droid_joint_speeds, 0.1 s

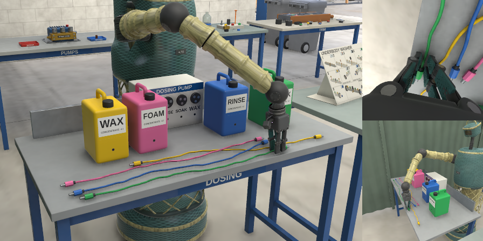R joints 106 7 41 69 134 50 132, 895 31 21, 0 14 -99, -100 4 0, 16. Torso joints 694. Base. Camera 2029 -1114 719, -80 49 -35, 52 85 1

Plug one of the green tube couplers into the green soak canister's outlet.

[0.17, 0.04, 0.02, 0.11, 0.04, 0.05, 0.11, 1.00, 0.002, 0.000, 0.000, 0.00]
